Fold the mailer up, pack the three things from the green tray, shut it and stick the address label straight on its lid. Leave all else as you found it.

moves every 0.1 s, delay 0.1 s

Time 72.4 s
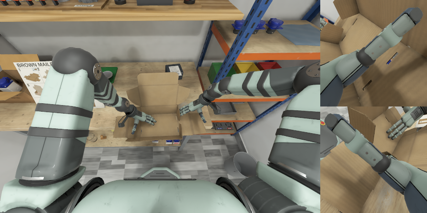C556 R550648337525597499403525507081t603501526i524622579m503628587r485622582e588544296 L468661327477597500403477491081t603499527i526380582m508366579r489379582e452544305 E500556

R475512496501507509500i498498504m503505494 Li492503503m489512513r493506506
R476514500502508508500m503504494 Li492503503m489512513r493506506
R478514502501509507500i499498503m500500499e505521505 Li495500500
R483511503501508505500i499499501m499497504r500502497 Li499501500m495511513r500506506
R490507503501505503500i499500500m498496505r500503495 Li504499498m500511513r505503504
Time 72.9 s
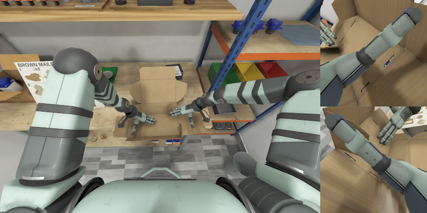C556 R537655335509600498403510522081t603501526i523621581m506633580r485621582e591553299 L468661326477597500403477493081t603499527i518379581m499366579r480378582e453544306 E500556

R495503501i500501498r500503495 Li509498497m505511513r509502502
Rr499502497 Li511501500m508511514r511502501
Rr499499501 Li511504503m508511513r511501501
Ri500503496r499497505 Li506506507r508504504
Ri500503496r498496506 Li499506507m502510513r503507507
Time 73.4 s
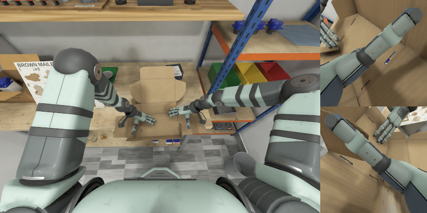C557 R535657335507600498404507526081t603501526i523620582m504629585r486624578e592556299 L467662327476597500403476491081t603499527i528378578m507365577r489376579e453544305 E500556

R500500499r498496506 Li491505507m497510513r496506507
Rr498494506 Li488506508m494509512r491508508
R500499500r499496504 Li488506507m492509511r490508507
R506495499499497497500r500504494 Li489507506m494508510r490508507
R513490498499494495500r502505495 Li490501501m498507509r491507506
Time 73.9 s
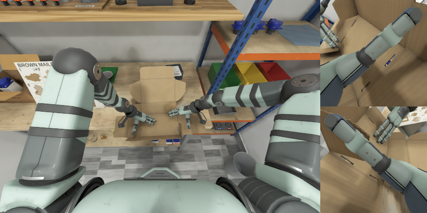C556 R535656335507600499404507526081t603501526i522621581m504629585r484616588e592556300 L468661326477597499403477492081t603499527i522380583m501367580r484379583e452544305 E500556

R519485498499492494500i500501498r503505495 Li493498496m503505507r496504505
R524481499498491493500r502505494 Li498497496m508504506r501503504
R527475501498491493500r500504495 Li506497496m512505507r505503504
R528471501499492495500r498502497 Li511499499m512507509r507501502
R527468493500493504500r498500500 Li511501501m511509511r505497496
